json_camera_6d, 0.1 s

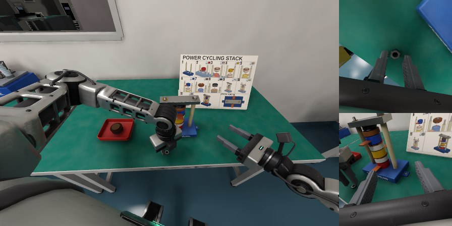R 214 77 425, -60 -44 67, 79 -44 42, 68. L -11 157 484, 0 69 72, 84 -39 37, 28. Base. Head 17 46. Camera 489, 0 -70 -72
{"right": {"position": [0.214, 0.077, 0.425], "rotation": [-0.103, -0.782, -0.615, 0.793, -0.437, 0.423], "gripper": 0.068}, "left": {"position": [-0.011, 0.157, 0.484], "rotation": [-0.541, -0.604, 0.585, 0.841, -0.390, 0.375], "gripper": 0.028}, "base": [0.000, 0.000, 0.000], "head": [0.305, 0.801]}

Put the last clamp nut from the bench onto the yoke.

{"right": {"position": [0.214, 0.077, 0.425], "rotation": [-0.103, -0.782, -0.615, 0.793, -0.437, 0.423], "gripper": 0.068}, "left": {"position": [-0.011, 0.169, 0.495], "rotation": [-0.540, -0.605, 0.585, 0.842, -0.391, 0.373], "gripper": 0.028}, "base": [0.000, 0.000, 0.000], "head": [0.303, 0.798]}
